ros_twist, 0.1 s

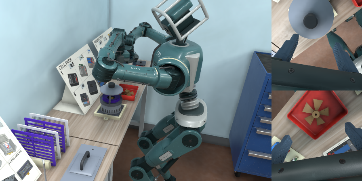R 321 -133 148, -1 1 -100, 51 86 0, 110. L 323 103 242, 0 0 -100, -81 -59 0, 72. Base. Camera 13 1313 807, 15 -87 -47, -98 -20 7

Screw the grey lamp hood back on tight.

right_twist: {linear: {x: 0.000, y: 0.000, z: 0.000}, angular: {x: 0.00, y: 0.00, z: 0.00}}
right_gripper: {position: 0.110}
left_twist: {linear: {x: -0.182, y: 0.037, z: 0.007}, angular: {x: 0.03, y: 0.01, z: 0.00}}
left_gripper: {position: 0.107}
cmd_vel: {linear: {x: 0.000, y: 0.000}, angular: {z: 0.00}}
